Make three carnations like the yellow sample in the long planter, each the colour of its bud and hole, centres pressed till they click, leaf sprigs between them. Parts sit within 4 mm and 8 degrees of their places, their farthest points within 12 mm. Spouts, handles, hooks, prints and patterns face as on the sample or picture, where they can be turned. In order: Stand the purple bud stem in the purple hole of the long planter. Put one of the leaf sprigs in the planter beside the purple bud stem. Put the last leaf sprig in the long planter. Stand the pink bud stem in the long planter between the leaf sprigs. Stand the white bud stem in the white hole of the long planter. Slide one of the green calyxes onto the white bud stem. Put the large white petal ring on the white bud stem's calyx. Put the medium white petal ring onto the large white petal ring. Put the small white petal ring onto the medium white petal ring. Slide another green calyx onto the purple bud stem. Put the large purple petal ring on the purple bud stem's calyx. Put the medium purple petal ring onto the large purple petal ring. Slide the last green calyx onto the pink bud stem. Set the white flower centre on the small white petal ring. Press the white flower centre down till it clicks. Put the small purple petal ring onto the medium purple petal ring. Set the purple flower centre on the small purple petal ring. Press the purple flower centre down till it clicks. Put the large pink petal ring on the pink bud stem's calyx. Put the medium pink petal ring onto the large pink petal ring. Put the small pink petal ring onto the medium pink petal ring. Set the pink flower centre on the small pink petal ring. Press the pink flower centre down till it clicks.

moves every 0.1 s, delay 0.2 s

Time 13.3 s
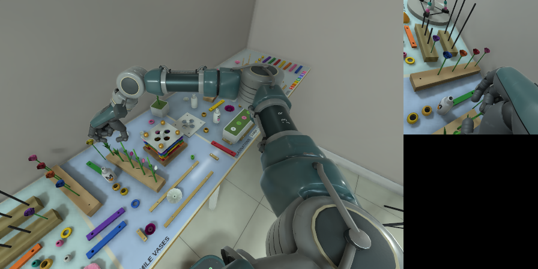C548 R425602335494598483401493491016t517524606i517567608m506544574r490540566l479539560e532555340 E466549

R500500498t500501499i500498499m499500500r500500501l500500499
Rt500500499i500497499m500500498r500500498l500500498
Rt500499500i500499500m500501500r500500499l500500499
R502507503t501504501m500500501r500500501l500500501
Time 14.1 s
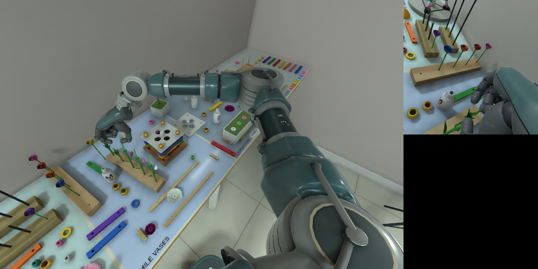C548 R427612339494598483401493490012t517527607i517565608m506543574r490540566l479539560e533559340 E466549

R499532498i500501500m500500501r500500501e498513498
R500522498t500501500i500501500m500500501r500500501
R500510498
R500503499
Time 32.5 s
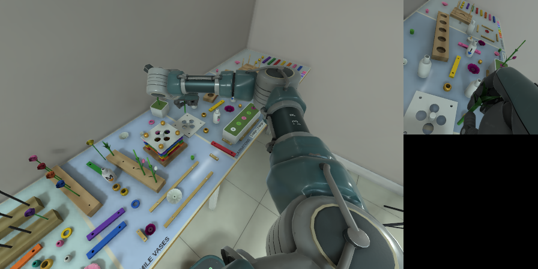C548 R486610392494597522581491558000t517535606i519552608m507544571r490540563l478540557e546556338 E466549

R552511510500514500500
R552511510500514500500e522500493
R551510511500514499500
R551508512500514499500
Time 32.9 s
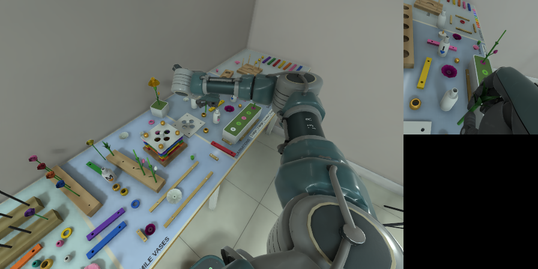C548 R509616397499597523591491541000t517535606i519552608m507544571r490540563l478540557e558558335 E466549

R551507513500514500500
R552506514500514500500
R551504515500513500500
R551502516500513499500e505500497
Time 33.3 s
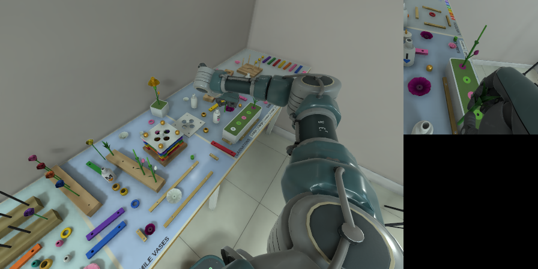C548 R535619404505597522598491518000t517535606i519552608m507544571r490540563l478540557e565558331 E466549

R550500518501514499500e499499501
R546501518501513500500e495501503
R528504511500508500500
R510506502
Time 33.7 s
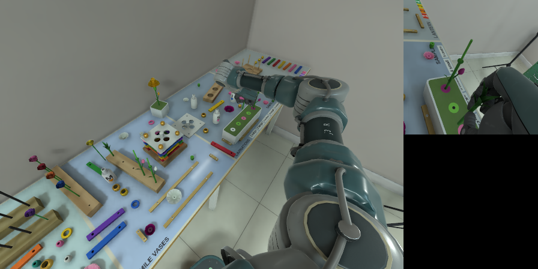C548 R554621411509597520600490500000t517535606i519552608m507544571r490540563l478540557e565558331 E466549

R499505498
R498503498
hold
hold
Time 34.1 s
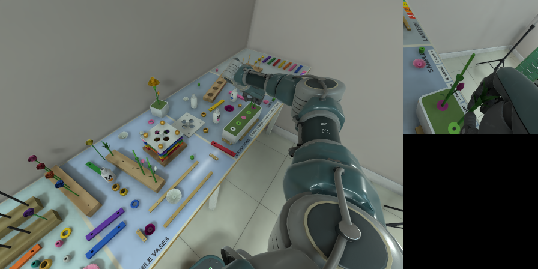C548 R559623413510598520599491496000t517535606i519552608m507544571r490540563l478540557e565559331 E466549

hold
R501506497502500500500
R501512496503500500500
R501513497
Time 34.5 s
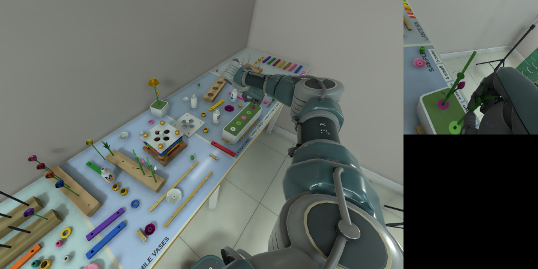C548 R559624412510597521599490496000t517535606i519552608m507544571r490540563l478540557e565560331 E466549

R500511498
R499510498
R499510498
R500506498
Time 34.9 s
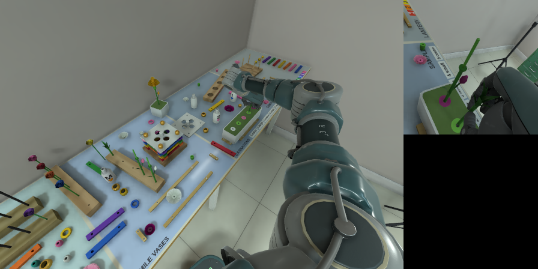C548 R559630412510597522599490495000t517535606i519552608m507544571r490540563l478540557e564562331 E466549

hold
hold
hold
hold
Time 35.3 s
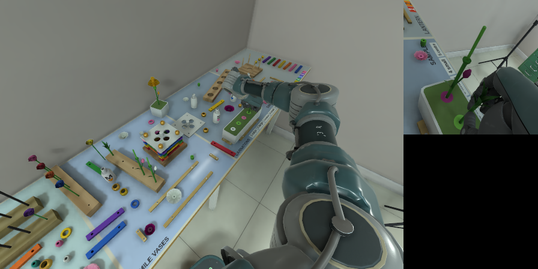C548 R559632412510597522599490495000t517535606i519552608m507544571r490540563l478540557e564563331 E466549

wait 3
R499508498i500499499
R499516498i500499500
R500516499t500499500i500501500
R500510499t500498500i500502500
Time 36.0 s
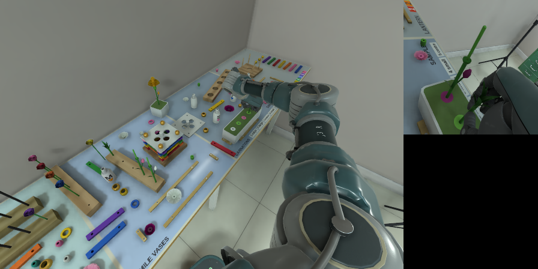C548 R559634412510597522599491495000t517535606i519552608m507544571r490540563l478540557e563564331 E466549

R499504498t500497501i500503500
Rt500496500i499503500
R500499493t500493501i499510500m500500501r500500501l500500501
R500499487t500496500m500500502r500500502
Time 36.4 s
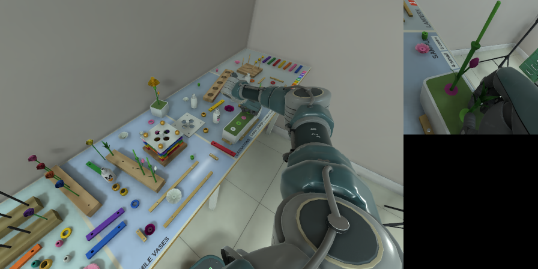C548 R559639412510597522599491495002t517532606i519555608m507544571r490540563l478540557e562566331 E466549

R500496483t500499500i499507500l500500502
R500491482t500502500m500500502r500500502
R500475488e512487496
R500459495r500500501l501499501
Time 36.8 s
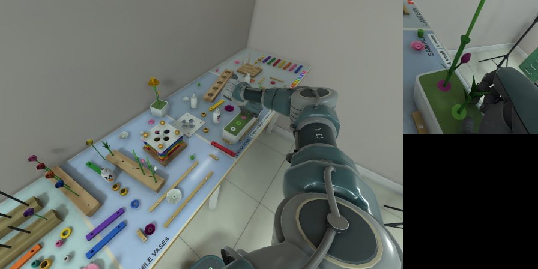C548 R559638407510597522599490495011t517528606i518564608m507544573r490540565l478540558e568564329 E466549

R499451498
R496454497500499500500
R478471491500493500500
R458489484500487500500
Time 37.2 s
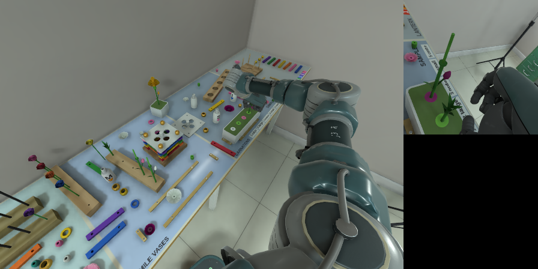C548 R559621405510597522599491496010t517529606i518564608m507544574r490540566l479539560e573557327 E466549

R448499480500485500500
R447501479500484500500e492498505
R447501479500484500500
R447501480500484500500
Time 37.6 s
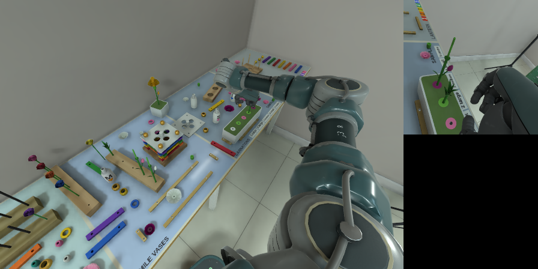C548 R541616399506597524599491514010t517529606i518564608m507544574r490540566l479539560e571557328 E466549

R448501480499484500500
R448501480499484500500
R447501480500484500500
R447501480500484501500e476501510
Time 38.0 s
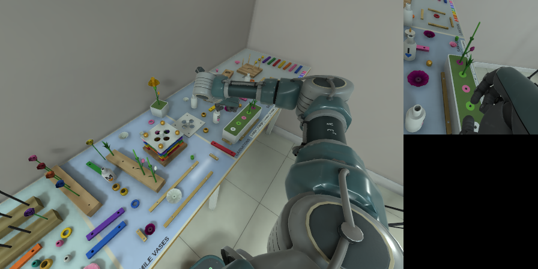C548 R518617391500597524592491538010t517529606i518564608m507544574r490540566l479539560e564558332 E466549

R448500480500484501500
R448500480500484500500
R448501480500484500500
R448500480500484500500e471503507
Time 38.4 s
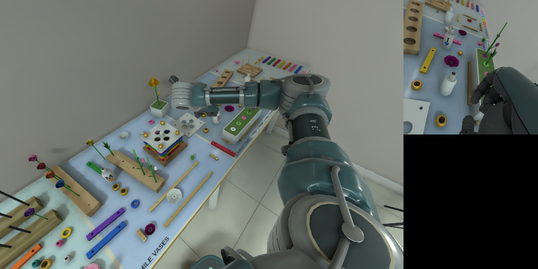C548 R492617382493597523579491561010t517529606i518564608m507544574r490540566l479539560e553559336 E466549

R448500480500484501500e468499507
R447500480500484501500
R448500480500484500500
R448499480500485500500
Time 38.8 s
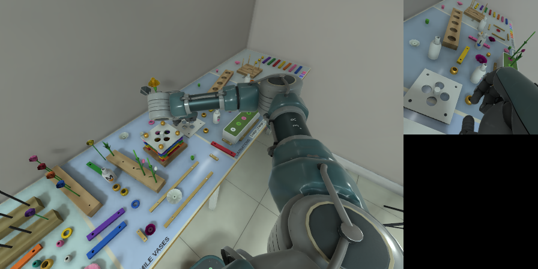C548 R469617374488597521562491578010t517529606i518564608m507544574r490540566l479539560e540560339 E466549

R448500480500485500500e465501501
R448500480499484500500e465500499
R447499480500484500500e466500498
R448500480500484501500e464501496
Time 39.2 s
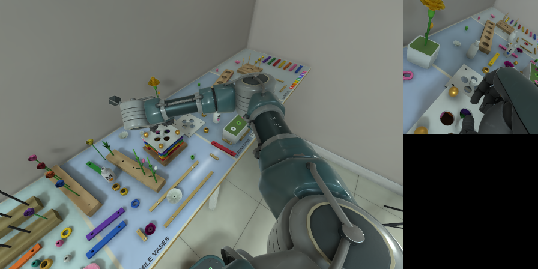C548 R446619366484597516542492591010t517529606i518564608m507544574r490540566l479539560e524561340 E466549

R448500481500484500500e466500495
R448500481500484500500e465500493
R447500480500484500500e465502491
R451500482500485501500e467502490
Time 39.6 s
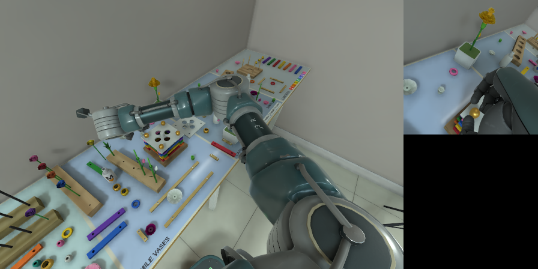C548 R423619358481597511519492598010t517529606i518564608m507544574r490540566l479539560e509561338 E466549

R470502488500491501500
R491502495
R501502499
hold
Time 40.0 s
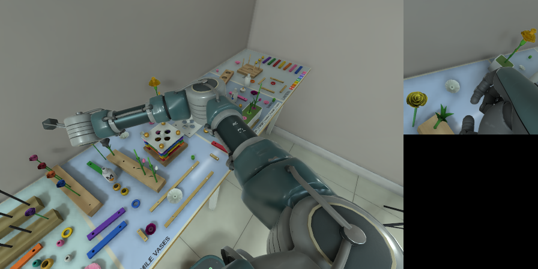C548 R409620353479597508505493600010t517529606i518564608m507544574r490540566l479539560e500562335 E466549

hold
hold
hold
hold
hold
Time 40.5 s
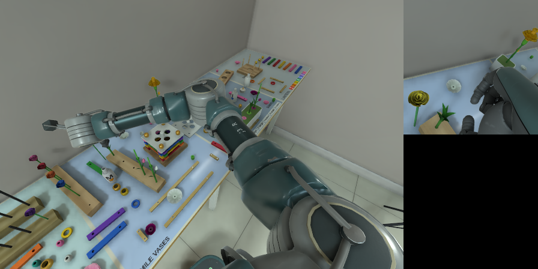C548 R409620354478597508505493600010t517529606i518564608m507544574r490540566l479539560e500562335 E466549

R500500499
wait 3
R499517499500499500500t500501500i500499500
R498534500
R499545500e495522494
R498544499501499500500e495520493
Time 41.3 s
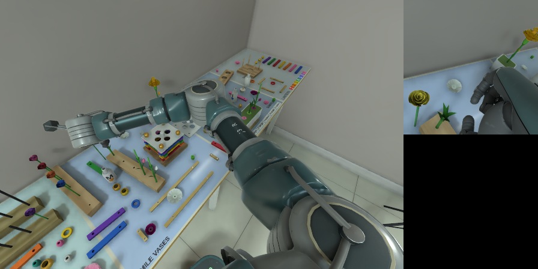C548 R409625354478597508504493600009t517530606i518564608m507544574r490540566l479539560e499566334 E466549

R494533498
R490519498
R487507499
R486501499
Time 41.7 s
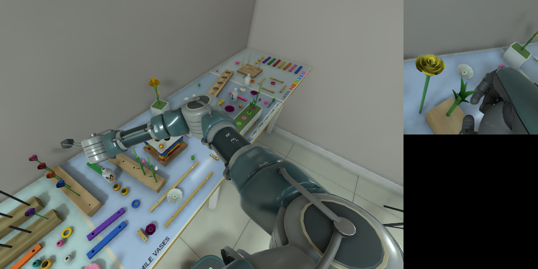C548 R407642354478597508503492600008t517530606i518564608m507544574r490540566l479539560e496573331 E466549

R489498499
R495499499
hold
hold
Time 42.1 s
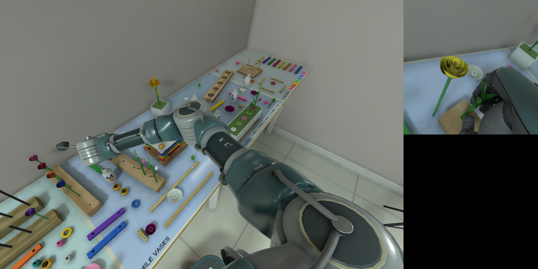C548 R402643354478597508503492600008t517530606i518564608m507544574r490540566l479539560e492574329 E466549

R500501499t500502500i500497500
R500503498t500504500i501495500
R500502498t500504500i501495500
Rt500503500i501495500
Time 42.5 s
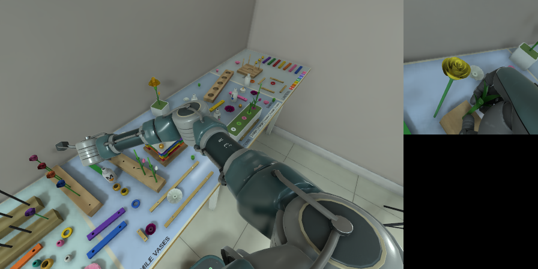C548 R402644354478597508503492600004t517533607i518560608m507544574r490540566l479539560e492575329 E466549

Rt500502500i500495500
R501498499t500502500i500495500
Rt500502500i500495500
R500498499t500503500i501496500
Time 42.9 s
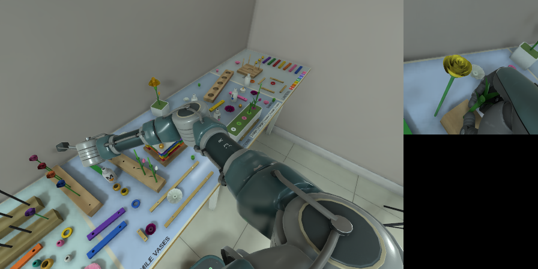C548 R402643354478597508503492600000t517535607i519555608m507544574r490540566l479539560e492575329 E466549

R499497499t500500499i500499499
R499496499m500500499r500500498l500500498
R500491498m500500498
R500485498t501502499i501497499
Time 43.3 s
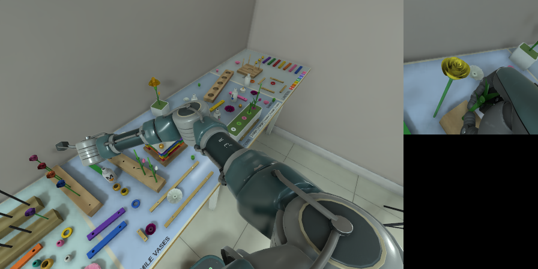C548 R402643354478597508503492600000t517535607i519554608m507544574r490540566l479539559e492574329 E466549

R500477498m500500498r500501499e501487504
R502470499r500501499l500501499e502482506
R507460500e508479509
R514455502e517476512
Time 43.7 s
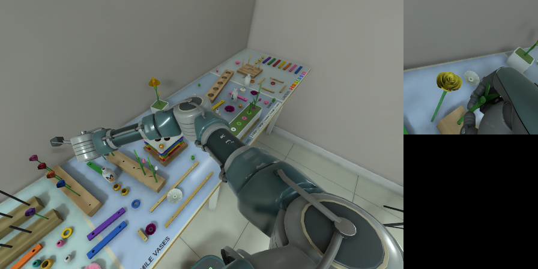C548 R403633354478597509503492600000t518535606i519553608m507544571r490541563l479539557e493569331 E466549

R525457506
R535465510
R543474512
R546481513e545490511
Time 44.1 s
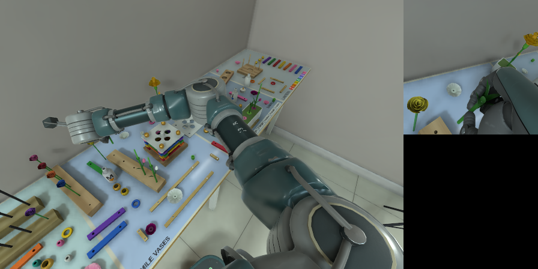C548 R415614358478597509503492600000t518535606i520553608m507544571r490541563l478540557e505559337 E466549

R548487513e547491508
R549490513e549492505
R550493514499501500500e551494502
R550495514499502499500e549496498
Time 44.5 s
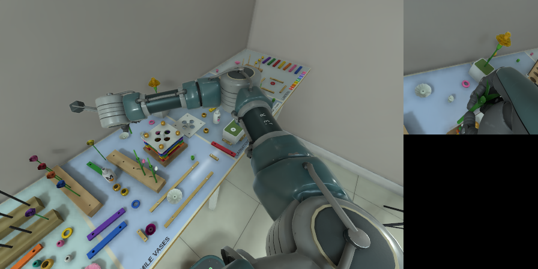C548 R434609363478597509503492600000t518535606i520553608m507544571r490541563l478540557e526556340 E466549

R550496514500506499500e545497496
R550498513500510500500e541498493
R550500513500511500500e538500492
R550499514500511500500
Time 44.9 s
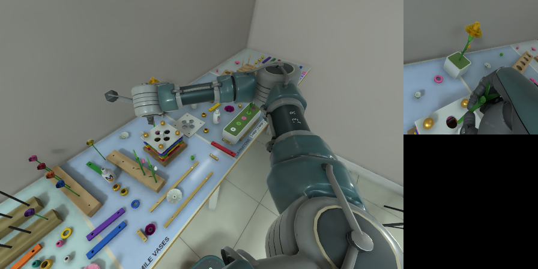C548 R456607369479597510512492599000t518535606i520553608m507544571r490541563l478540557e546554338 E466549

R550501514500512499500
R550500514500512500500
R550502514500511500500
R550502514500511500500e533496484
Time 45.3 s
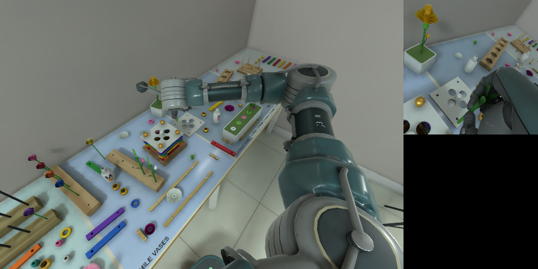C548 R478607376481597514529492595000t518535606i520553608m507544571r490541563l478540557e562553333 E466549

R550502514500512500500
R550502514500512500500
R550504513500512499500
R549504514500511499500
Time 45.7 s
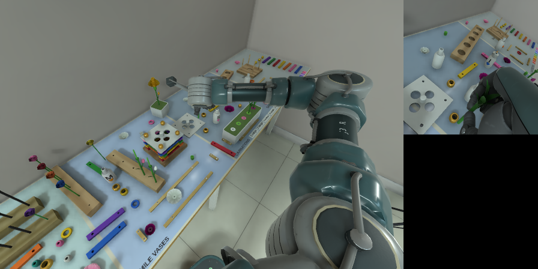C548 R500609382483597516545493589000t518535606i520553608m507544571r490541563l478540557e575553326 E466549

R549505514500511500500
R550506514500512500500
R550508513500512500500
R548512513500512500500
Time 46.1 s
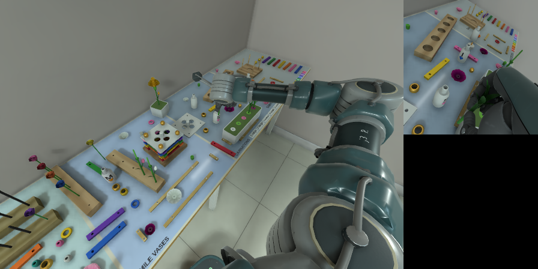C548 R525612390487597519562493579000t518535606i520553608m507544571r490541563l478540557e585554318 E466549

R542520512500511499500
R534527509500510500500
R520523505500507500500
R507513501
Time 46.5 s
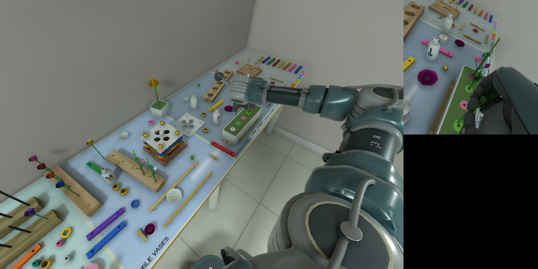C548 R542621395490597520573494568000t518535606i520553608m507544571r490541563l478540557e589554314 E466549

R499506498
R498503498
hold
R500500499
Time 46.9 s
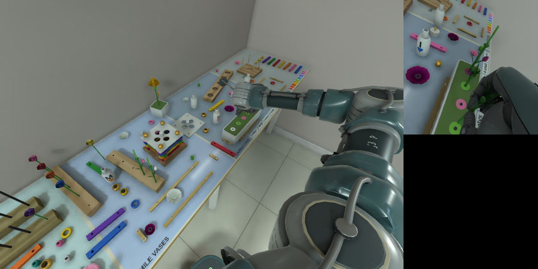C548 R543624395490597520574493567000t518535606i520553608m507544571r490541563l478540557e588555315 E466549

hold
hold
R500504496
R501509495
R501511496
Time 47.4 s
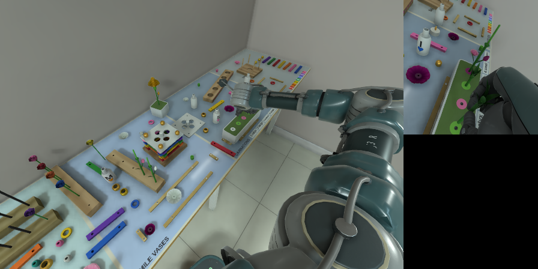C548 R543625395490597520574493567000t518535606i520553608m507544571r490541563l478540557e588555315 E466549

R500510498
R499511498
R500510498
R500506499
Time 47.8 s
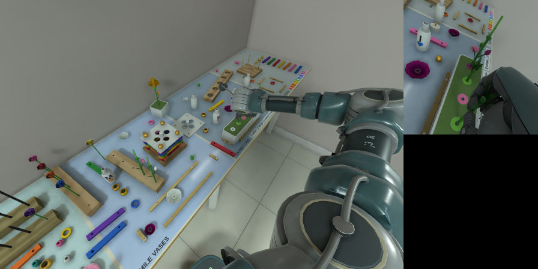C548 R543630394490597520574493567000t518535606i520553608m507544571r490541563l478540557e587556315 E466549

hold
hold
hold
hold
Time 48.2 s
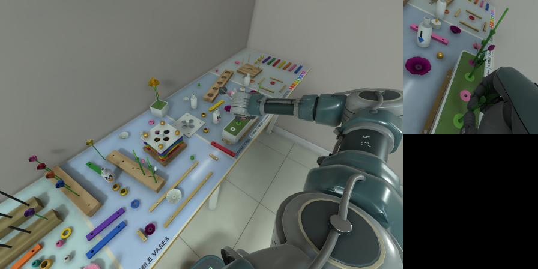C548 R543632394490597520574493567000t518535606i520553608m507544571r490541563l478540557e587557316 E466549

R500508498t500501500i500499499e498498503
R500517498
R499516499t500499500i500501500
R500511499
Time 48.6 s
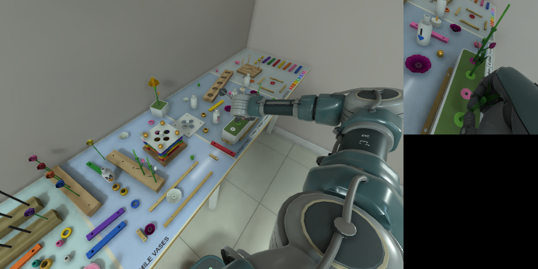C548 R543637394490597520574493567000t518535607i519553608m507544571r490541563l478540557e586556317 E466549

R500504499t500498500i500502500
R500500498t500497501i500503500
R503499494t500494501i499508500m500500501
R507499491t500493501i499510500m500500502r500500502l500500501
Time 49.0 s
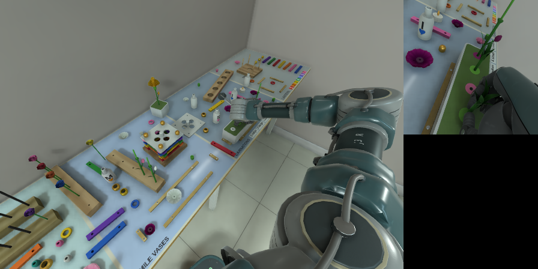C548 R543639394490597520574493567002t518532607i519556608m507544571r490541563l478540557e585557317 E466549

R511497488t500496500
R511491487t500500499i499504500m499500502l500500502
R507475491r500499501
R502459496r500499501
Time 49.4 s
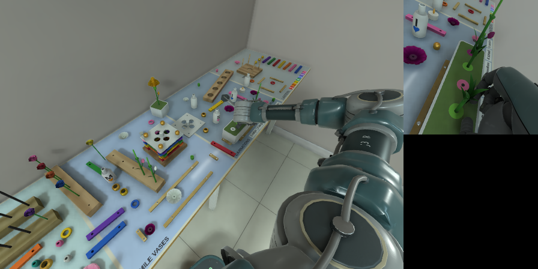C548 R547637390490597520574493567012t518527607i518564608m507544573r490541565l478540558e589556313 E466549

R500452498m500500501l501499501
R498454499500499500500
R490468501500492500500
R481484503500485500500
